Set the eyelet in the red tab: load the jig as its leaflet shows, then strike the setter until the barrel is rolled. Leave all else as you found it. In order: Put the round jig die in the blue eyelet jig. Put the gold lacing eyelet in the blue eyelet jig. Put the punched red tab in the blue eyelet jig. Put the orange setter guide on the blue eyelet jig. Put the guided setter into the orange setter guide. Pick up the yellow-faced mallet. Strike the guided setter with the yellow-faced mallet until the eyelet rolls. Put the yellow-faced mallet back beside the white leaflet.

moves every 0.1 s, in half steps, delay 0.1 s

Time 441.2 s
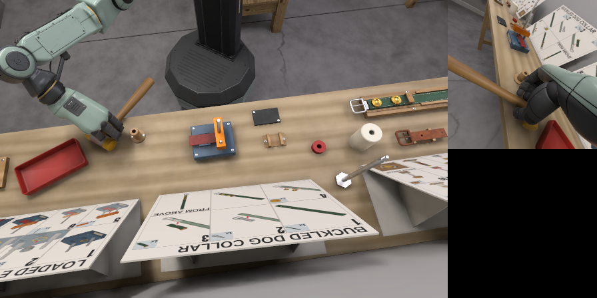C569 R413669333500600499586500450035t519527648i531582650m508581650r487549572e421625420

Rt501501500i500502500
Rr500500504
hold
hold
R500480500
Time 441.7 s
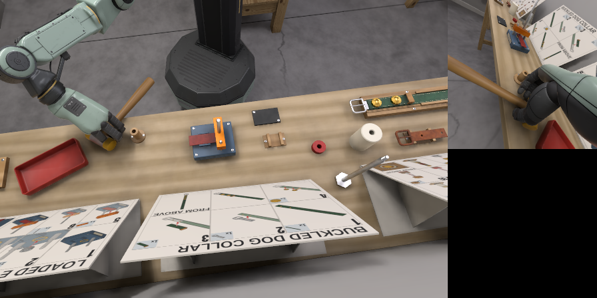C569 R413669333500600499586500450039t520527648i531585650m508584650r487548579e421625420

R501458502502500499500
R501446507505508496500
R500446513511520491500
R502454517518534484500
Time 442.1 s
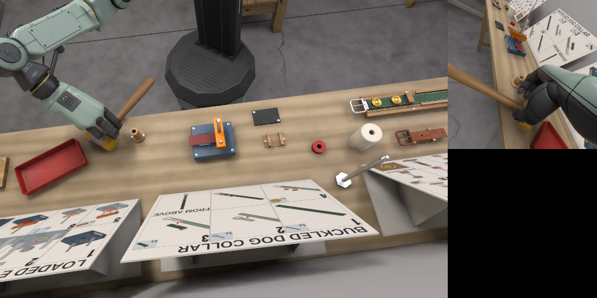C569 R413661333502600501585499447039t520527648i531585650m508584650r487548580e421624420

R502462524521542479500
R505468527523546475500
R505470527523546475500
R507470526525546476500
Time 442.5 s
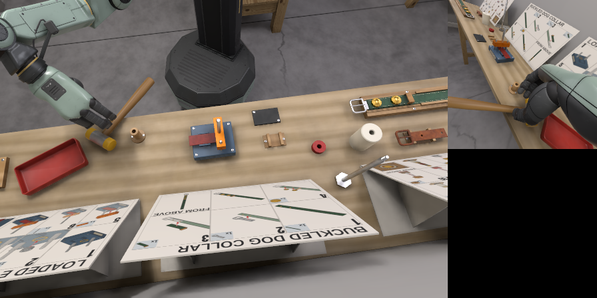C569 R414652339518597513565498424039t520527648i531585650m508584650r487548580e418627422

R507472526526546475500
R505474525525546474500
R505476525523544472500
R507480526525542471500
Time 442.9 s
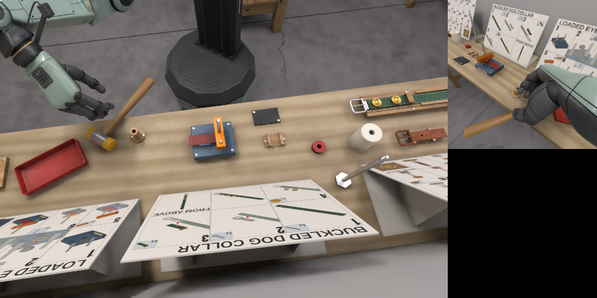C569 R417645345542589520534505406039t520527648i531585650m508584650r487548580e417633427

R508484525525542471500
R507490523525542471500
R507492523526542469500
R504496523525542468500
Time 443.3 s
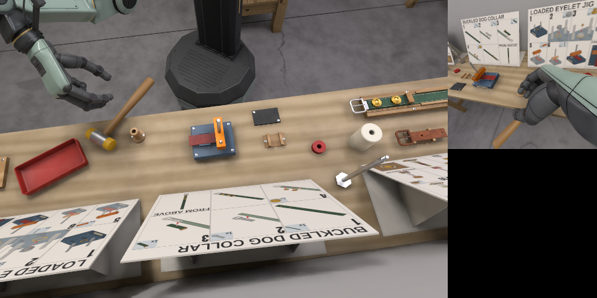C569 R419641350566573517504518402039t520527648i531585650m508584650r487548580e416640433

R504502523525542468500
R504510523525540468500
R507514523525538468500
R504520523525538468500
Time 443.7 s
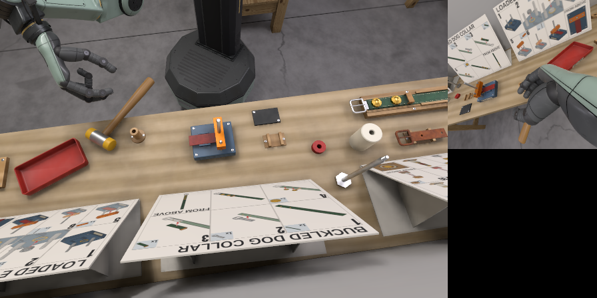C569 R421640355585552504480539410039t520527648i531585650m508584650r487548580e417649441

R502526524525538465500
R501530526525538465500
R502536527525538465500
R502542527524536464500
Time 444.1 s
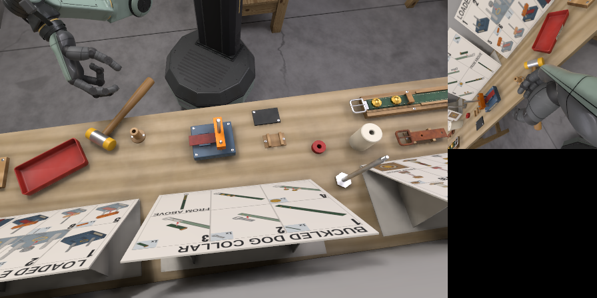C569 R422645360594530485469562428039t520527648i531585650m508584650r487548580e421659450

R502546527524536464500
R502550527524536464500
R501554528526534462500
R500558531526534462500
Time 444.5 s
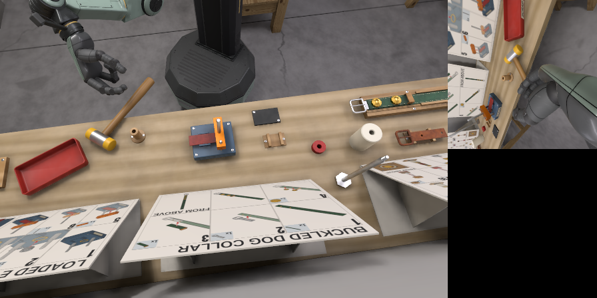C569 R422654365592509461471583451039t520527648i531585650m508584650r487548580e428668463

R503560531524532464500
R503556529523530465500
R502550527520526467500
R503540521513520475500
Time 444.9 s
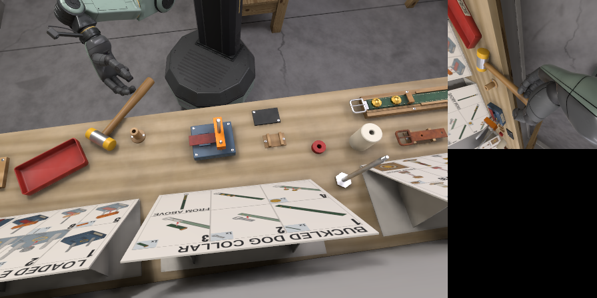C569 R422665370581495442485595472039t520527648i531585650m508584650r487548580e436676475

R502526514510514484500
R501512507506506492500
R498504501
hold
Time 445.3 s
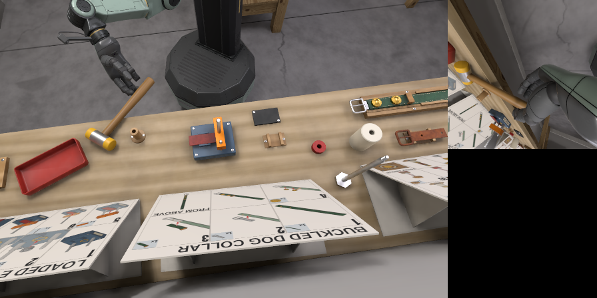C569 R422672373570489430499598483039t520527648i531585650m508584650r487548580e441678481

R500500500
hold
hold
Rt505503501i501505501m500501500
Rt532517498i502527499m501516504r500499508
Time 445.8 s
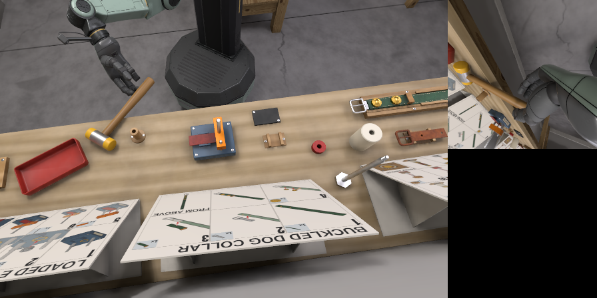C569 R422672373571489430499599483039t520527648i531585650m508585650r487548580e441678480

Rt556541484i503555490m500549502r498510540
Rt557563464i502567477m499572491r494559563
Rt527573449i501556471m497573475r491612537
Rt493561453i500527481r493613495
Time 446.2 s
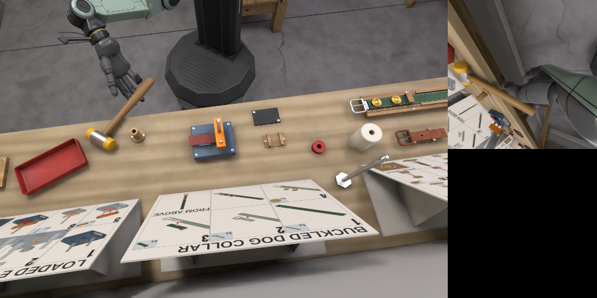C569 R422672373571489430499599483052t584576626i534649636m508645649r482578637e441678480

Rt484535473i500510490r497570472
Rt489512491i500499500
Rt499501499i499481511m500490507r500501499
Rt503496503i497453514m500462515r502476516
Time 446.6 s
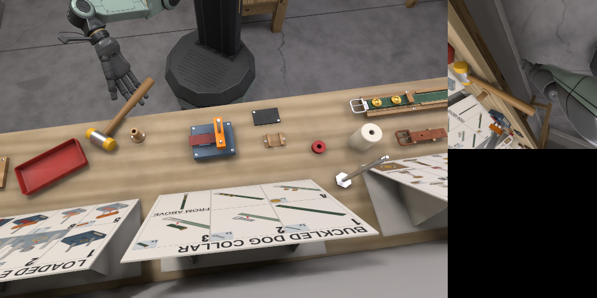C569 R422672373571489430499599483030t573622590i534665623m506676630r477673618e441678480

Rt508493504i497443504m501439508r504446518
Rt504495504i498454492m501443497r504437506
Rt502496504i499478492m500467492r503450493
Rt500499501i500493496r501475491
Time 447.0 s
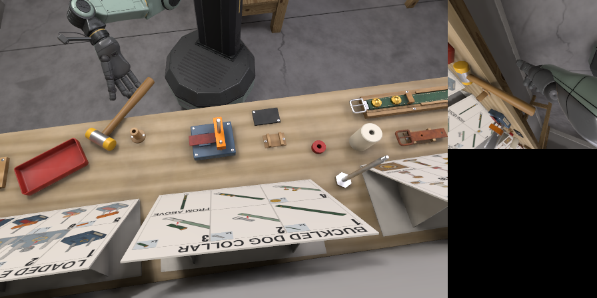C569 R422672373571489430499599483000t579615594i530602629m507611638r482611634e441678480

Rt500499502i500497498m500494496r501490496
Rt502499500
R508498491t501499500
R520498477498498501500
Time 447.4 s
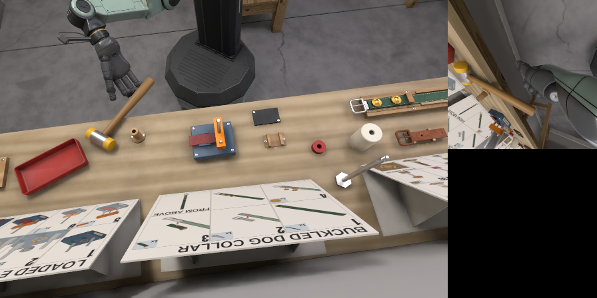C569 R422672373571489430499599483000t580614596i530597626m506602633r483595627e441678480

R534496463
R545492454500498500500
R549488453
R547484454
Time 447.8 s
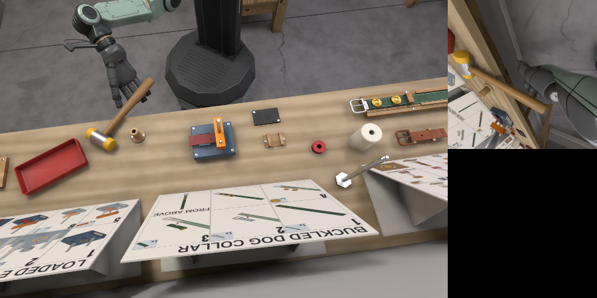C569 R430671365572489432499598482000t579615595i530597626m506602633r483595627e442678477

R538478465
R526474481
R512478492
hold
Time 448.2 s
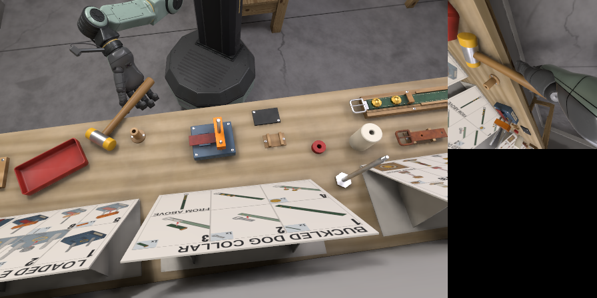C569 R438666358572489431499598482000t579615595i530597626m506602633r483595627e443677473

R500496500
hold
Ri499489495m500487494r500488494
Ri499485492m500482491r500484491
Ri499485491m500483491r501485490
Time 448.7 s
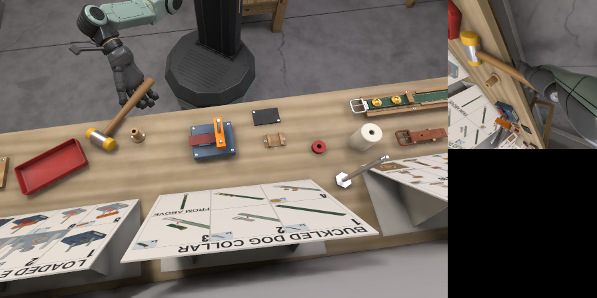C569 R438665358572489431499598482000t579615595i530595625m506599632r483592626e443676472

Ri500487490m500485489r501487489
Ri500502501m500488488r500500501
Rm500489487
Rm500491487
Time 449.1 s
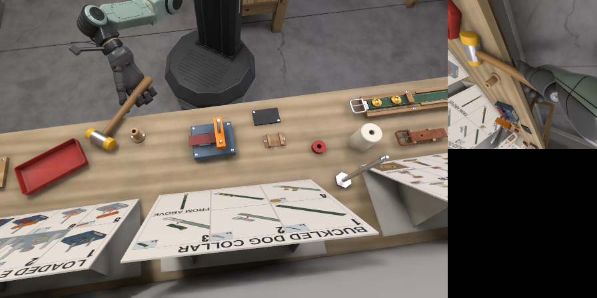C569 R438665358572489431499598482000t579615595i529578614m506576617r484575614e443676472

Rm500492487
Rm500492486
Ri500497498m500500499r500497498
Rt499500500i500496497m500500499r500496497
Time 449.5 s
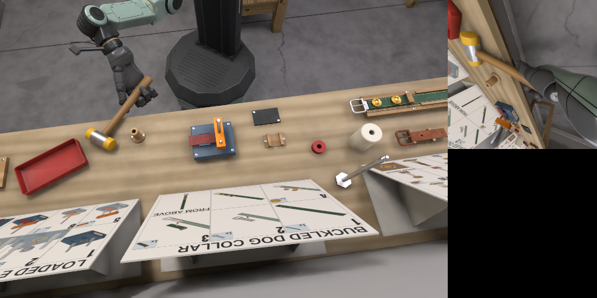C569 R438665358572489431499598482000t579615595i529585619m506566600r483580619e443676472

Ri500495497m500499499
Ri500495496m500499498r501496496
Ri500495496m500499497r501495496
Ri500495496m500499497r500496496
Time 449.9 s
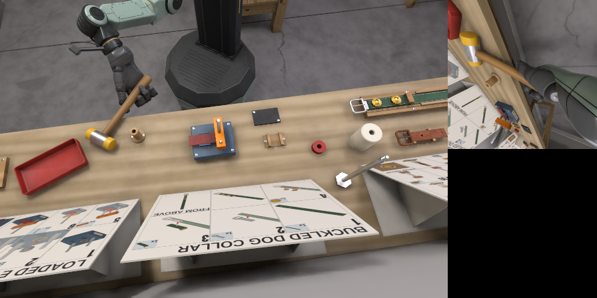C569 R438665358572489431499598482000t579615595i529579615m506564600r484575616e443676472

Ri500496497r500497497
Rt501500500m500499497r500498498
Ri500497498m500499497r500498498
Ri500497498r500498498
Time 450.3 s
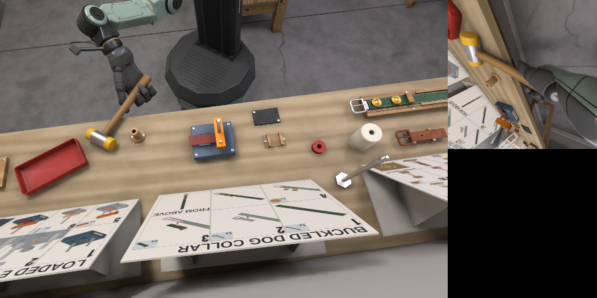C569 R438665358572489431499598482000t579615595i529574611m507563598r484571611e443677473

Ri500497498m500499497r500498498
Ri500498497m500499497r500498498
Ri500498497r500498498
Ri500498497m500499497r500498498
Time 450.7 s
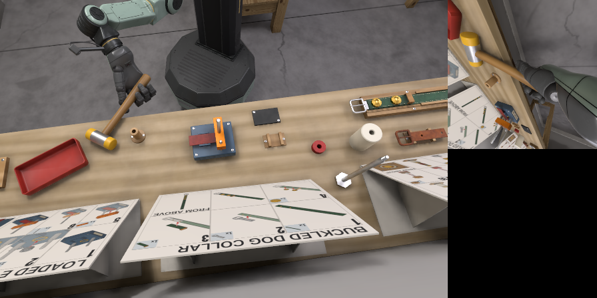C569 R438665358572489431499598482000t580615595i529571608m507562596r484568609e443676472

Ri500498497m500499497r500498498
Ri500498497r500498498
Ri500498497m500499497r500498498
Ri500498497r500498498
Ri500498497m500499497r500498498
Ri500498497m500499497r500498498
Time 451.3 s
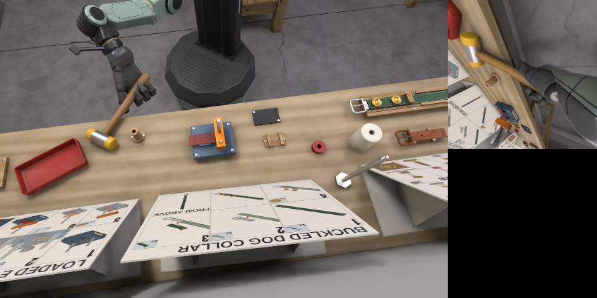C569 R438665358572489431499598482000t580615594i529567605m507560593r484564605e443676472

Rr500498498
Ri500498497m500499497r500498498
Rr500498498
Ri500498497m500499497r500498498
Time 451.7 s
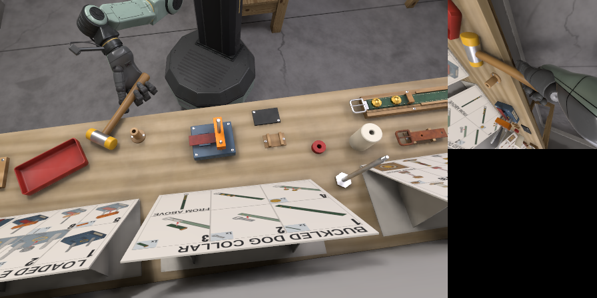C569 R438665358572489431499598482000t580615594i529565603m507558592r484562602e443676472

Ri500498497r500498498
Rm500499497r500499498
Ri500498497r500499498
Rr500499498
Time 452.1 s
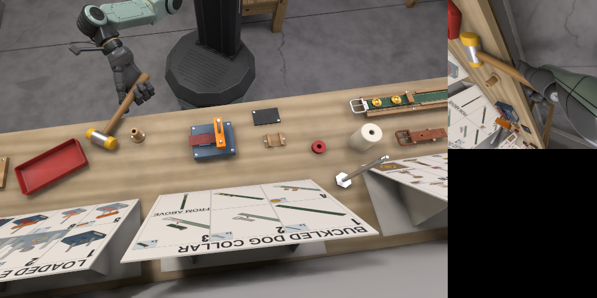C569 R438665358572489431499598482000t580615594i529563601m506557591r484560600e443676472

Rm500499497r500499498
Ri500498497r500499498
Rr500499498
Rm500500497r500499498
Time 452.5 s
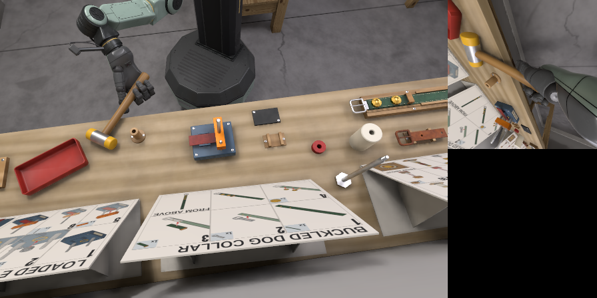C569 R438665358572489431499598482000t580615594i529561600m506556590r484559598e443676472

Ri500498497m500500497r500499498
Rr500499498
Rm500500497r500499498
Ri500499497m500500497r500499498
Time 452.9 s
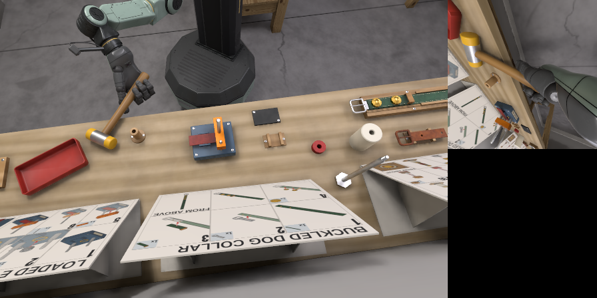C569 R438665358572489432499598483000t580615594i529560599m507555589r484558595e443676472

Rr500499498
Ri500499497m500500497r500499498
Rm500500497r500499498
Ri500499497r500499498
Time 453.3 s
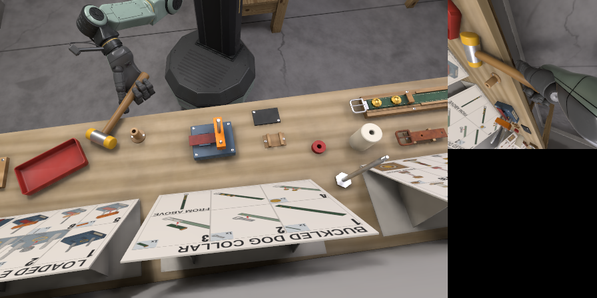C569 R438665358572489432499598483000t580615594i529559598m507554588r484556593e442676472

Ri500499497m500500497r500499498
Rr500499498
Ri500499497m500500497r500499498
Rm500500497r500499498
Ri500499497r500499498
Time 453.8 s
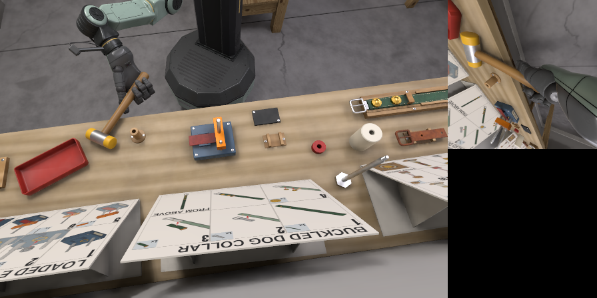C569 R438665358572489432499598483000t580615594i529558597m507553587r484555589e442676472

Ri500499497m500500497r500499498
Rr500499498
Ri500499497m500500497r500500498
Rm500500497r500500498
Ri500499497r500500498
Rm500500497r500500498
Ri500499497r500500498
Rm500500497r500500498
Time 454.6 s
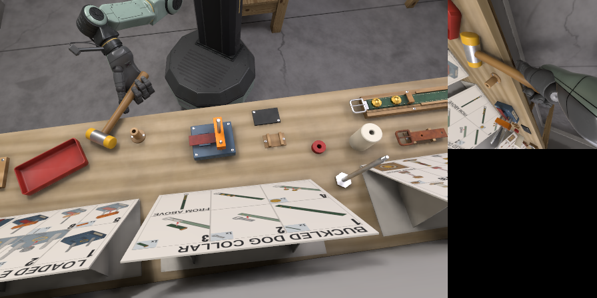C569 R438665358572489431499598483000t580615594i529557596m507552586r484554585e442676472

Ri500499497m500500497r500500498
Rr500500498
Ri500499497m500500497r500500498
Rr500500498
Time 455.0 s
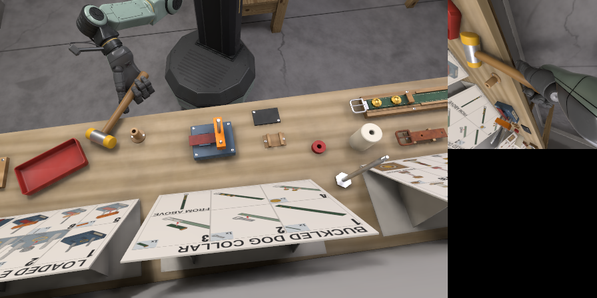C569 R438665358572489431499598483000t580615594i529557596m507551585r484553584e442676472

Ri500499497m500500496r500500498
hold
Ri500499497r500500498
hold
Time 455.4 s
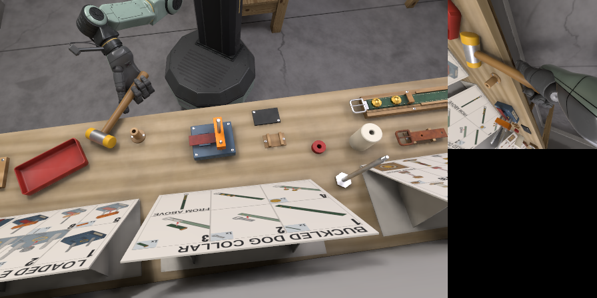C569 R438665358572489431499599483000t580615594i529556595m507551584r484552584e442676472

Ri500499497r500500498
hold
Rm500500497r500500498
Ri500499497
